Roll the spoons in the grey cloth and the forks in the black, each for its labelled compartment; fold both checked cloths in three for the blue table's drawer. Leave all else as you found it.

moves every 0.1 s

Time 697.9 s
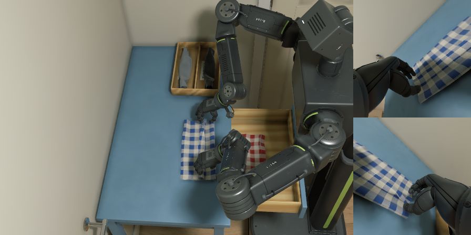C553 R502830490497600500401497515027t513520604i518559605m503559605r489559602l477561592e529747551 L499830437495600500600505495026t513480604i518441606m503441605r489441602l477439592e519754368

R488499502 L487499502 B489500500
R488499502 L487499502 B488500500
R486499501 L487499501e498496503 B487500500
R485499501 L486500501e498496503 B487500500
R485499502 L485499502e498497503 B486500500
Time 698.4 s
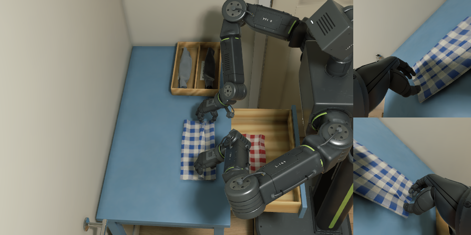C553 R502830490497600500401497515027t513520604i518559605m503559605r489559602l477561592e535746550 L499830437495600500600505495026t513480604i518441606m503441605r489441602l477439592e525753368

R484499502 L483500502500501500500e498497503 B485499501
R484500502 L483499502e498497504 B485499501
R483499502 L483499502 B485500500
R482499502 L482499502 B484500500
R481499502 L481500501 B483499500
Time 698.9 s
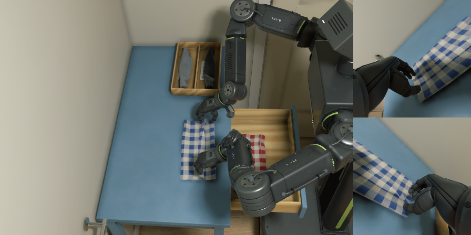C553 R503830491497600500401497515027t513520604i518559605m503559605r489559602l477561592e542746549 L499830437495600500600505494026t513480604i518441606m503441605r489441602l477439592e532752369

R481499502 L481499502 B483499500
R480499503 L481499502500500501500 B483500500
R480500502 L480499503 B482500500
R479499501 L479499501e496498507 B482500501
R480499502 L479499502e495498509 B482499501
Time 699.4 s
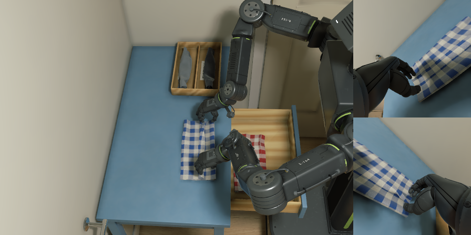C553 R503830491497600500401497515027t513520604i518559605m503559605r489559602l477561592e550746547 L500831437495600500600505495026t513480604i518441606m503441605r489441602l477439592e540752370

R480499502 L479498502e496497508 B482499500
R479500503500501501500 L479499502e496498508 B481499500
R479499503 L479499503 B481500500
R479499502 L479499502 B482500501
R479499502 L479500502 B482500500
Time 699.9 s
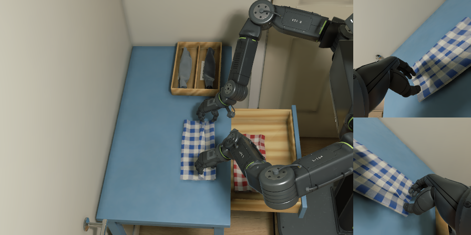C553 R503830491496600500401496516027t513520604i518559605m503559605r489559602l477561592e558746544 L500830437495600500600505495026t513480604i518441606m503441605r489441602l477439592e548751373

R479500502 L479500502 B482499500
R480499503500500500500 L480499503 B482499500
R480499503 L480498503 B482500501
R480499502 L480498502 B482500501
R480499501 L480499501e495500512 B483500500
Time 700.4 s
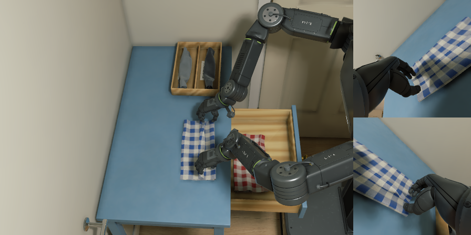C553 R503830491497600500401497516027t513520604i518559605m503559605r489559602l477561592e566747540 L500830437495600500600505495026t513480604i518441606m503441605r489441602l477439592e555751375

R481498502 L481499501e495499512 B483499500
R481499503 L481499503 B483499500
R482499502 L482499503 B484499501
R483499502 L482499503 B485500500
R483499501 L483500501 B485500500
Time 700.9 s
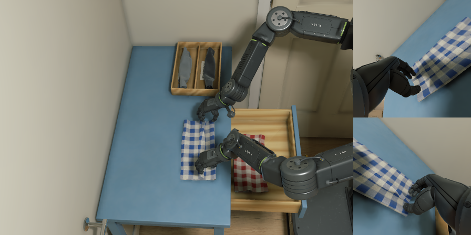C553 R503830491497600500401497516027t513520604i518559605m503559605r489559602l477561592e573749535 L500830438495600500600505495026t513480604i518441606m503441605r489441602l477439592e562752380

R484499502 L483500501 B485500500
R485499502 L485499501 B486500501
R486499502e496503488 L486498502 B487500500
R486499502 L486499502500501500500 B488499500
R487499501 L486499502 B488499500
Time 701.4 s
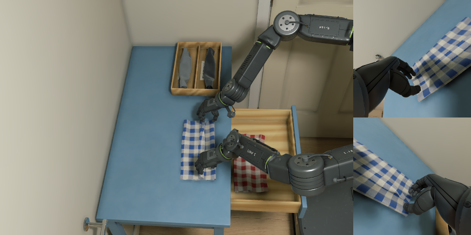C553 R503830491497600500401497516027t513520604i518559605m503559605r489559602l477561592e578750531 L500830437495600500600505495026t513480604i518441606m503441605r489441602l477439592e568753383

R488499502 L488499502 B489500500
R489499501 L489499501 B490500500
R490499501 L490499500 B491500500
R491499501 L491500501 B492500501
R492499501 L492499502 B492500500
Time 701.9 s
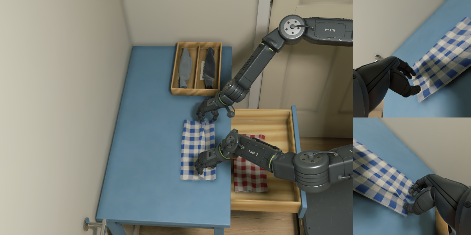C553 R503830491497600500401497516027t513520604i518559605m503559605r489559602l477561592e582752527 L500830437495600500600505494026t513480604i518441606m503441605r489441602l477439592e572754386

R493499500 L493499501 B493500500
R495499501 L494499501 B494500500
R496499501 L496499500 B496500500
R496500501 L496499500 B496500500
L497499500
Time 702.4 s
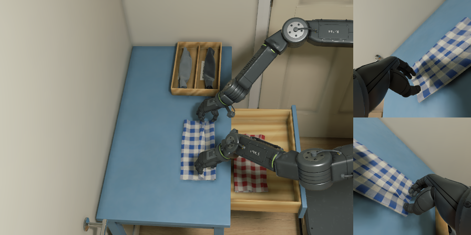C553 R503830491497600500401497515027t513520604i518559605m503559605r489559602l477561592e585753525 L500830438495600500600505494026t513480604i518441606m503441605r489441602l477439592e575755388

R499499500 B498500500
hold
hold
hold
R503502500500499501500t500501500i500499500m500499500 L503501499t500499500i500501500m500501500r500501500l500501500
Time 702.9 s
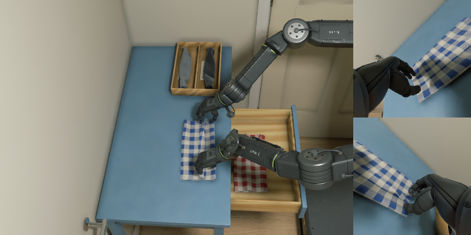C553 R503830491497600500401497515027t513520604i518559605m503559605r489559602l477561592e585753525 L500830438495600500600505494026t513480604i518441606m503441605r489441602l477439592e575755388

R506504501500497502500t500504500i500498500r500499500l500499500 L506504499500500501500m500502500l500502500
R508509501500495503500t501513497i500494498m500497499 L510508497500500502500t500495499i500503499m500501500
R510511501500493504500t500501500i500499500m500499500r500498500l500498500e502510510 L512511497500500503500t500498500i500502500m500501500r500502500l500502500
R510513501500493503500t500506499i500496500m500498500 L512513496500499503500t500496499i500503499
R509514501500494503500t499495502i500502501m500500501 L511513497t501490498i500506499m500503500
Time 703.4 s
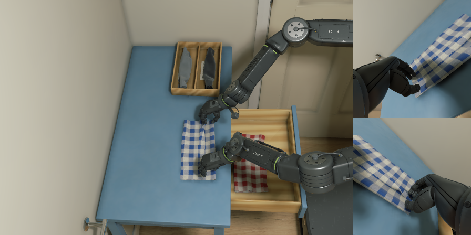C553 R505834491493600500401493509018t513526603i518555605m503557605r489557602l477559592e586755528 L503834437492600500600508494021t513477604i518444605m503443605r489443602l477441592e576757386

R507514501t500503500i500499500m500499500 L508512498t500499500i500501500m501500500
R505512501t500496501i500502500 L506511499t500494499i500503500m500502500
R504511500 L504511500t499506502i500496501m500499500
R502510500 L503510500
R502509500 L502508500
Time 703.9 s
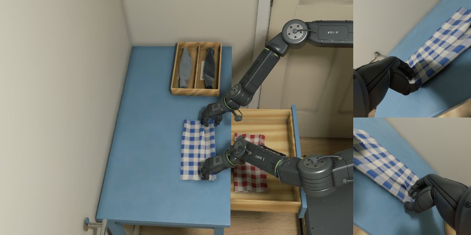C553 R507839491491600500401491506020t513523604i518556605m503556605r489557602l477559592e587759529 L505839436492600500600508495018t512475604i518445605m503444605r489443602l477442592e576760385

R502507500 L502506500i500499500
hold
L502501500
hold
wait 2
Rt500499500 L500497500t501502500i500499500r500499500l500499500
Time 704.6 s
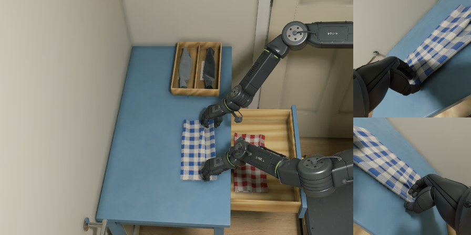C553 R507841491491600500401491506020t513523604i518556605m503556605r489557602l477559592e587760529 L505841436492600500600508495021t512477605i518444605m503443605r489443602l477442592e576761386

L500495500t501503499i500498500m500499500r500498500l500498500
L500493500
L500493500t500502500i500498500m500498500r500498500l500498500
L502495500
Rt499498501 L504497499t500502500i500498500m500498500r500498500l500498500
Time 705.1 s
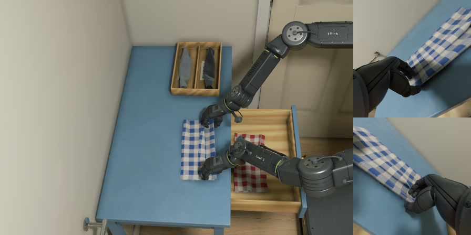C553 R507841491491600500401491506021t513523604i518556605m503556605r489557602l477559592e587760529 L505839436492600500600508495026t513480604i518441605m503441605r489441602l477439592e576760385

L506499499t500501500l500499500
L506501500
L504503500
L502505500
L501505500500500499500
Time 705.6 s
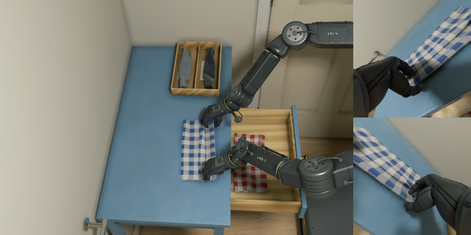C553 R507841491491600500401491506021t513523605i518556605m503556605r489557602l477559592e587760529 L506840436492600500600508495028t513481604i518440605m503440605r489440602l477438592e577760384

L500505501
L500503501500500499500
hold
L501500500
Rt499497500
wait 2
Rt500501500r500496500l500496500 Lt500498500i500501500r500505500l500505500
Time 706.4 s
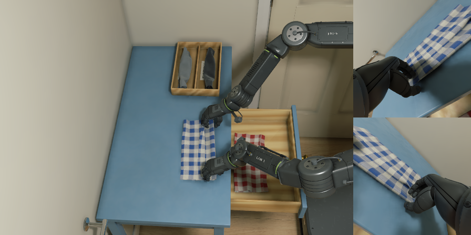C553 R507841491491600500401491506021t513523604i518556605m503556605r489557602l477559592e587760528 L506841436493600500600507495028t513481604i518440605m503440605r489440602l477438592e577761385

Rt501507499i500497500m500499500r500495500l500495500 Lt501492499i500504500m500502500r500506500
Rt501514496i500494498m500497499 L500500500t501486497i500507498m500503499l500505500
Rt502518494i500492498m500496499l500497500 Lt501482495i500509498m500505499r500503500l500503500
Rt501512496m500496499r500498500l500498500 Lt501489497r500503500l500503500
Rt501508497i500496499l500498500 Lt501492497i500505499m500504499
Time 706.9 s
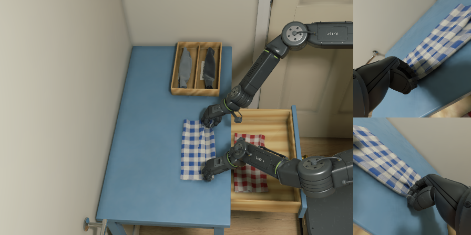C553 R507841491491600500401491506001t514538600i518550603m503552604r489551602l477553592e587760528 L506841436493600500600507495005t514464600i518450603m503445604r489447602l477445592e577761385

Rm500497500r500498500l500498500 L501499500t500495499i500504500m500504500r500503500l500503500
Ri499496499r500498500 L500499500t500496499i500504499r500503500e499499504
R501500500t500505498m500498499l500498500 Lt500496499m500503500l500503500e498497506
Ri500495499m500498499r500498500 L499499500t500495498i500505498m500504499r500503500l500503500
Ri500495499 L500500500
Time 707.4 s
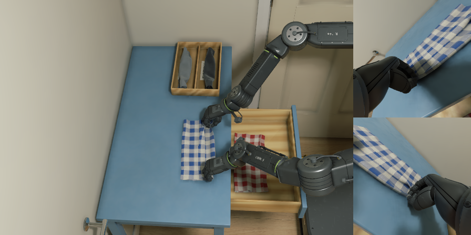C553 R507841491491600500401491506000t514538600i517549604m503550603r489549602l477550592e587760528 L505841436493600500600507495001t514463600i518451604m503449604r489451602l476449592e576760386

Rt500506498m500498500l500499500 Lt500494498i499505499
Rr500499500 Lr500501500l500501500
Ri500494498m500498500l500499500 Li499506498m500503499r500501500
Rt501507497m500497499r500498500l500498500 Lr500502500l500502500
Lt501493498i500507498
hold
Lm501503499
Ri499493498 Lt501492497m501504499r500501500
Li500508498l500501500
hold
Li500508497m500504499r500501500
Lt500491496i499508497m500505499
Ll501501500
hold
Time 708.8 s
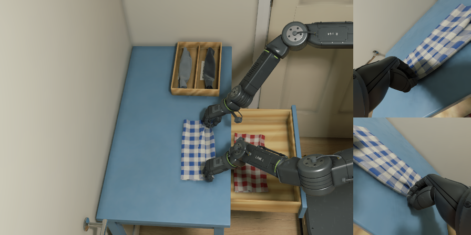C553 R507841491491600500401491506000t514538601i517549604m503548604r489546602l476548592e587760528 L505841436493600500600507495000t514463602i517451605m504450605r489454603l477453592e576760386

Lr500501499
Li500509497
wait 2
R501495500 L501496500
R500490500500500501500 L500491500
R500483500 L499484500500500501500t501490496
R500480500500500502500t501508497m500498500 L498479500500500502500
R499478500 L497477501r500501500l500501500
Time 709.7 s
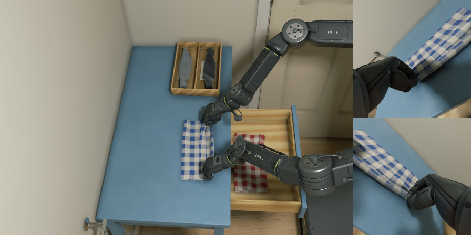C553 R506837491490600500401490506000t514538601i517549604m503547604r489546602l476548592e587757530 L504837436492600500600508495000t514463602i517451605m504452605r489455602l477454592e576758385

R498479500500500502500 L497479501500500502500m500504499
R497480501501500502500t501508497i500492497m500498499r500499500l500499500 L496480501500500502500
R496481501501500502500 L495481501500501503500i500509497
R496481501500500502500 L494481501500501503500m500504498
R495481501500501502500r500499500 L494481501501501503500
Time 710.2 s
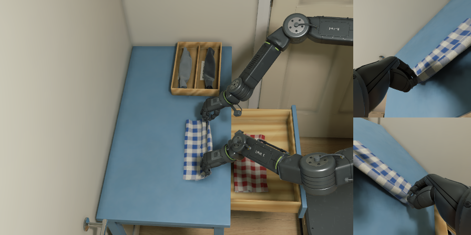C553 R504829492487599501401487505000t514539601i518549605m503546604r489545602l476547592e587753531 L502829436488599500599512494000t514463602i518451605m503452605r489456602l477455592e576754384

R495481502500501503500t500508497 L493481501501501503500t501489496i499510497
R494482502500501503500 L493482501501501504500
R494482502500501503500 L492482501500501504500r500501500l500501500
R494482501500501503500t500508496l501499500 L492482501500500504500t501488495m500504498e498492504
R493482501500501503500 L491482502500500503500i500511496
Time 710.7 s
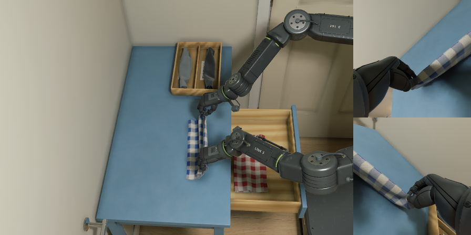C553 R501821492483599501402483507000t514539602i518549605m503546604r489544602l476546592e587749532 L498821437484599501598516493000t514463602i517451606m503453605r489457602l477455592e576752383

R492482501500500503500 L491482502500501503500l500501500
R491481502501500504500 L489481502500501504500m501505498
R490480502501501504500 L488480502500501504500
R489480502501501504500 L487480502500500504500
R489481502500501504500 L487481502500501504500
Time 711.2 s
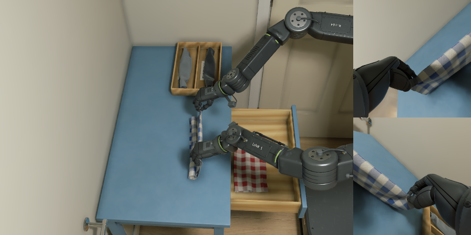C553 R497814493479598502403479508000t514539601i518549605m503546604r489544602l477546592e587747531 L493814438479598501597521492000t514463603i517451606m504453605r489457602l477456592e576749385

R489483502500501504500 L488482502501501504500
R491485502 L489485502501501504500
R493488501500500503500 L492488501
R496491501500500502500 L495491501500500502500
hold
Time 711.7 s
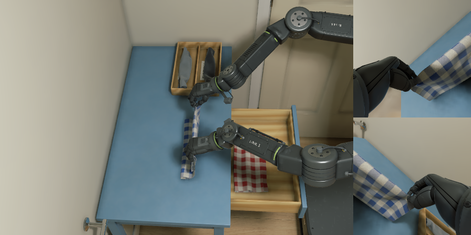C553 R492808494474597502404474508000t514539601i518549605m503546604r489544602l477546592e586745530 L488808438475597502596525492000t514463603i517451606m504453605r489457602l477456592e575748387

R500497500
L501499500
R501499500
hold
hold
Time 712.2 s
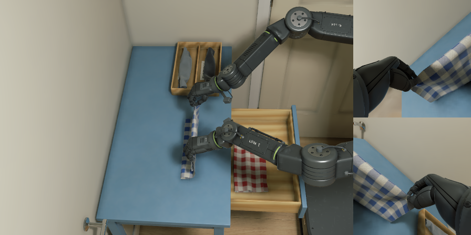C553 R492807493474597502404474508000t514539601i518549605m503546604r489544602l477546592e586745529 L488807438474597502596526492000t514463603i517451606m504453605r489457602l477456592e575747387

hold
hold
hold
hold
R503497500 L503497500
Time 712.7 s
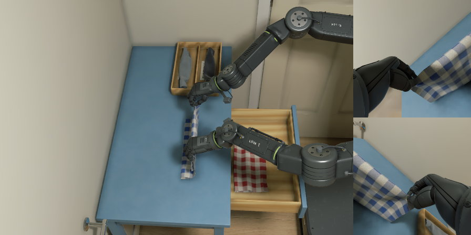C553 R492807494474597502404474508000t514539601i518549605m503546604r489544602l477546592e586745529 L488808438474597502596526492000t514463603i517451606m504453605r489457602l477456592e575747387

R505495500 L504495500
R507492500 L507491499
R510489500 L509489499e500491498
R511486500 L511486499
R513485499 L512485499
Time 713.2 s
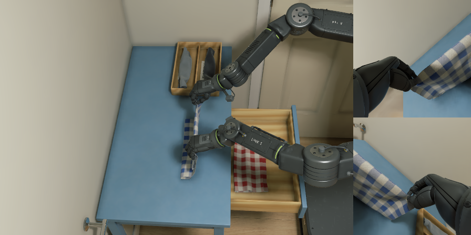C553 R494804494474597502404474509000t514539601i518549605m503546604r489544602l477546592e587742532 L490804438474597502596526492000t514463603i517451606m504453605r489457602l477456592e576744385

R514486499 L513486500
R514487499 L514487499
R515489499 L515489499
R517490499 L516490499500500499500
R519491500500500499500 L518491499
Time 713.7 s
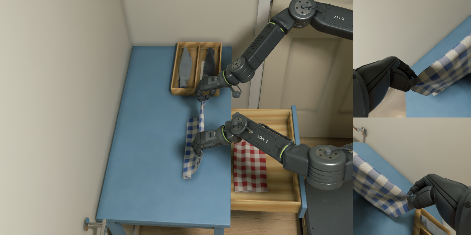C553 R500799493474596502404474508000t514539601i518549605m503546604r489544602l477546592e590738536 L495799438474597502596526492000t514463603i517451606m504453605r489457602l477456592e578741380

R521491499500501498500e506487507 L520491499
R522492499 L522492499500500498500
R522492498500501498500 L522492499
R521493499500501498500 L521493499500500498500
R519494500 L519494499500500498500e504492494
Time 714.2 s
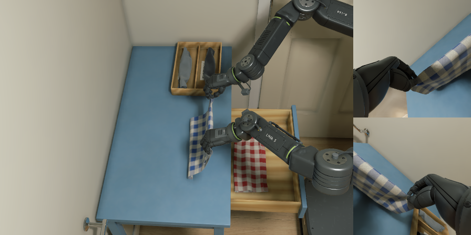C553 R508796493476597502403476510000t514539601i518549605m503546604r489544602l477546592e593733540 L504796438476597502597524492000t514463603i517451606m504453605r489457602l477456592e580738375

R515495500 L515495500
R511496500500500499500 L510496500
L506498500499500499500
hold
R502500499500500499500
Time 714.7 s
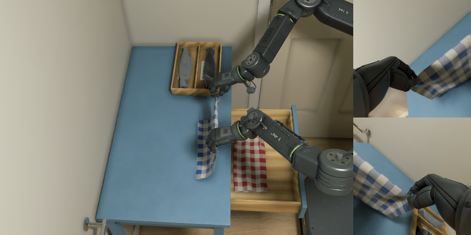C553 R512795493477597502403477510000t514539601i518549605m503546604r489544602l477546592e594731542 L508795438477597502597523492000t514463603i517451606m504453605r489457602l477456592e581735374

hold
hold
hold
hold
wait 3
R502497500 L503497500
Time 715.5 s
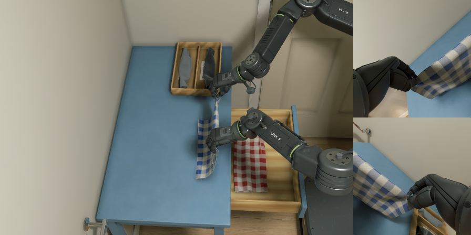C553 R513795492478597502403478510000t514539601i518549605m503546604r489544602l477546592e594731542 L508795438478597501597522492000t514463603i517451606m504453605r489457602l477456592e581735374

R503494500 L504494500
R505489500 L505490500
R506486500 L506486500
R507483500 L507483500
R508482500 L508481500
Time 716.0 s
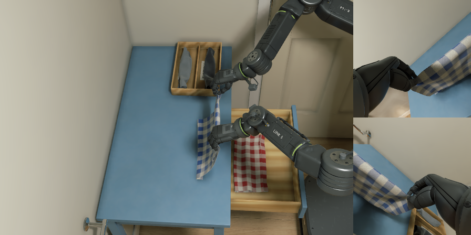C553 R514790492478597502403478510000t514539601i518549605m503546604r489544602l477546592e595729543 L509790437477597501597523492000t514463603i517451606m504453605r489457602l477456592e582733373

R508481500 L508481500r500501500
R508481501 L508482500
R508482500 L507482500
R507483500 L507482500
R507483500500501500500 L507482500e504489499
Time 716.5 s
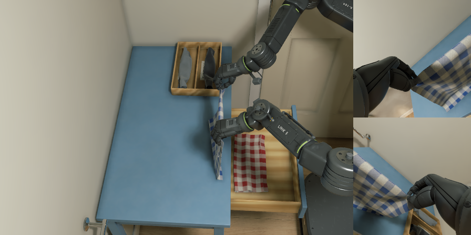C553 R517783492478597502403478510000t514539601i518549605m503546604r489544602l477546592e598725545 L512783437477597501597523492000t514463603i517451606m504453605r489458602l477456592e584730371

R507482500 L507483500
R507482500 L507482500
R507483500500501500500 L507483500
R506484501 L507484501
R505486501 L506486500
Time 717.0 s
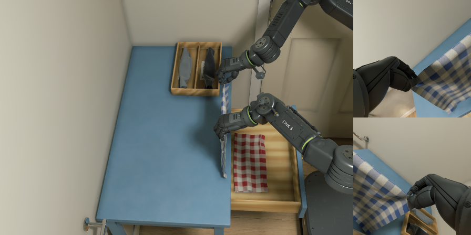C553 R519776493478597503403477511000t514539601i518549605m503546604r489544602l477546592e600722546 L515776438477597501597523492000t514463603i517451606m504453605r489458602l477456592e586726370

R504489500 L504489500
R503492500 L503492500
hold
R502498500
hold
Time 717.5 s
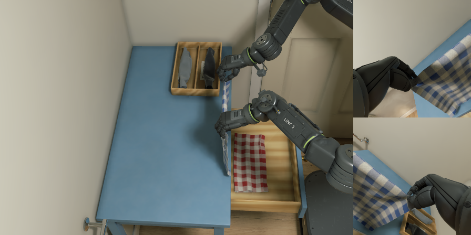C553 R520774493478597503403477511000t514539601i518549605m503546604r489544602l477546592e601720546 L515774438478597501597523492000t514463603i517451606m504453605r489458602l477456592e586725370

hold
hold
hold
hold
hold
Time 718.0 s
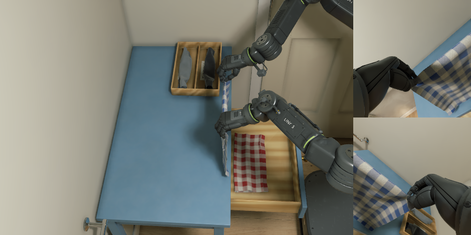C553 R520774493478597503403477511000t514539601i518549605m503546604r489544602l477546592e601720546 L515774438478597501597522492000t514463603i517451606m504453605r489458602l477456592e586725370

hold
hold
hold
hold
hold
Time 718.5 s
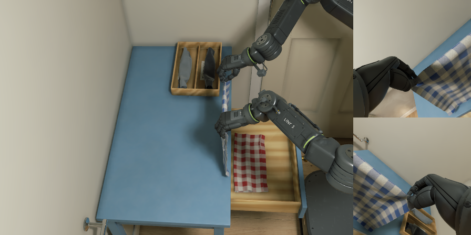C553 R520774493478597503403477511000t514539601i518549605m503546604r489544602l477546592e601720546 L515774438478597501597522492000t514463603i517451606m504453605r489458602l477456592e586725370

hold
hold
hold
R505499500500501500500 L505499500
R509500500 L509500500
R515500500 L515500500500500499500
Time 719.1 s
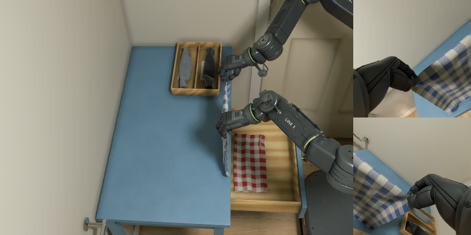C553 R521774493478597503403478512000t514539601i518549605m503546604r489544602l477546592e601720546 L517774438478597501597522492000t514463603i517451606m504453605r489458602l477456592e587725369

R520501499500501499500 L520501499
R521502499 L521501499e504497494
R520503499500501498500 L520503499500500499500e504497495
R516507499500501498500 L516506499500500498500
R513511499499501497500e500500500 L513511499500500497500
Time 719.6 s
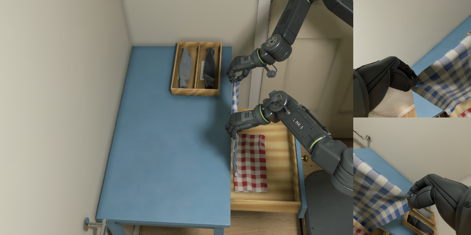C553 R529776492479598503403479514000t514539601i518549605m503546604r489544602l477546592e603719549 L524775437479598502597521492000t514463603i517451606m504453605r489458602l477456592e588724366

R510517500499501497500 L510517500500500497500
R508521499499501497500 L508522500500500496500
R507524500500501497500 L507525500
R506525500500501497500 L506525500500500497500
R506524500500501497500 L505524499499500497500
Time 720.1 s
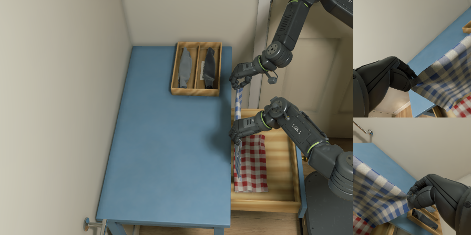C553 R532785492484599503402484515000t514539601i518549605m503546604r489544602l477546592e602722549 L527785437484599502598516492000t514463603i517451606m504453605r489458602l477456592e587727366

R505523499 L505523499
R504522499500501498500 L504522500500500498500
R503522500500501498500 L503522500e496509502
R503522500 L503522500500500499500e496507503
R503521500499501499500 L503520500500500499500
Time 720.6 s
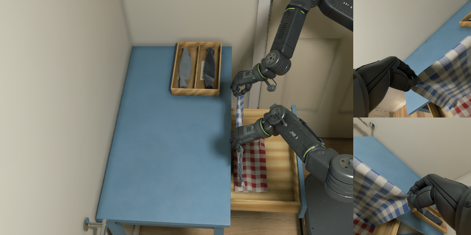C553 R533795492487599503402487516000t514539601i518549605m503546604r489544602l477546592e599726548 L528795437486599501599514492000t514463603i517451606m504453605r489458602l477456592e585731367

R503518500499501499500 L503518500
R504516500 L503516500500500499500
R505513500 L505513499500500499500
R507511499500500499500 L507511499
R509508499 L510508499500500499500
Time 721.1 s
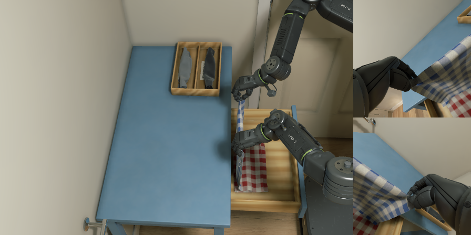C553 R535801492488599502402488517000t514539601i518549605m503546604r489544602l477546592e598730548 L530801437488599501599512492000t514463603i517451606m504453605r489458602l477456592e584734367

R511507499 L512507499
R514506500 L514506499
R516506499500500499500 L515506498500500499500
R517506499 L517506499
R517506498 L517506499
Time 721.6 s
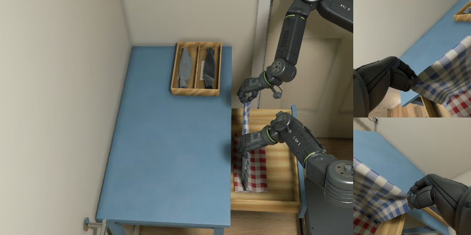C553 R540804491489599502402489517000t514539601i518549605m503546604r489544602l477546592e598731549 L536804436489599501599511492000t514463603i517451606m504453605r489458602l477456592e585736365

R519507498500500499500 L519506499499500499500
R521507498499500498500 L521507498499500498500e501500498
R523507498 L524507498e502499496
R525507498500500498500e501500502 L526508497500500498500
R526507498500500498500e501500501 L526507498500500498500
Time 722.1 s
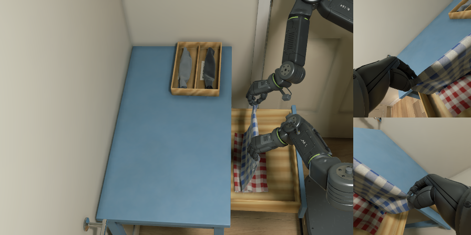C553 R549807491491600501402491517000t514539601i518549605m503546604r489544602l477546592e599732550 L545807436491600501599509492000t514463603i517451606m504453605r489458602l477456592e586737364

R524507498500500498500e500501500 L524507498
R520506498e500502501 L519505498500500498500
R515504499 L514504499
R509502500500500499500 L509502499
hold
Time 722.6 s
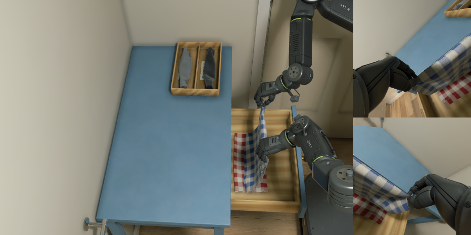C553 R556809490493600501402493517000t514539601i518549605m503546604r489544602l477546592e599732551 L551809435493600501599507492000t514463603i517451606m504453605r489458602l477456592e586738363

hold
hold
hold
hold
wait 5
R504497499500500499500 L504498500499500499500
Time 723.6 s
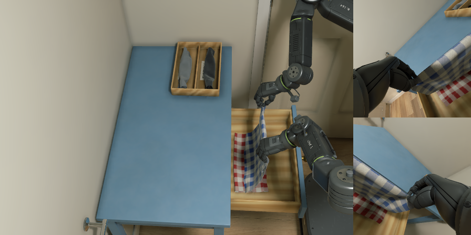C553 R556809490493600501402493517000t514539601i518549605m503546604r489544602l477546592e599732551 L551809435493600501599507492000t514463603i517451606m504453605r489458602l477456592e586738363

R507495499 L507497500
R510493499499500498500 L510496500500500498500
R512493499499500497500 L512497499500500497500
R514495499 L513498499500500497500
R514497499500500497500 L514499499499500497500
